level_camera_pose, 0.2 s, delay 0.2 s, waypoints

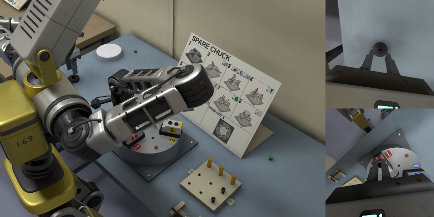R -127 890 857, 0 100 0, -36 0 93, 10. L -402 974 1313, -1 100 0, 70 0 -72, 34. Base. Camera 1032, 0 68 74, 100 1 0
R468723464500600500464500593010 L400744578499600500570500428034 B500500500

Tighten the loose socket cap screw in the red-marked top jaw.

R468723465500600500526500597000 L400743578500600499569500428034
